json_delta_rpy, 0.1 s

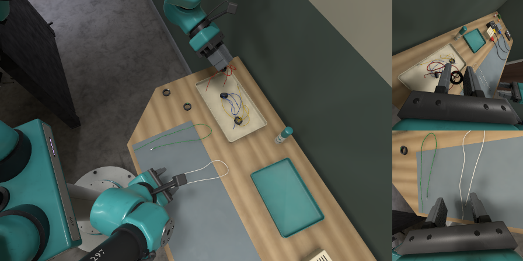R 487 -215 81, 50 23 -83, 16 -97 -18, 50. L 783 2 185, 30 -80 -52, -74 -54 40, 27. Camera 528 -335 686, 16 34 -93, 89 -45 -1

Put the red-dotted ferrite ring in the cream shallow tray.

{"right": {"position": {"x": 6.2, "y": 0.4, "z": 0.4}, "rotation": {"roll": -2.5, "pitch": 2.7, "yaw": -0.8}}, "left": {"position": {"x": 0.2, "y": -3.6, "z": -15.3}, "rotation": {"roll": 1.6, "pitch": -1.4, "yaw": 0.2}, "grip": 0.00}}
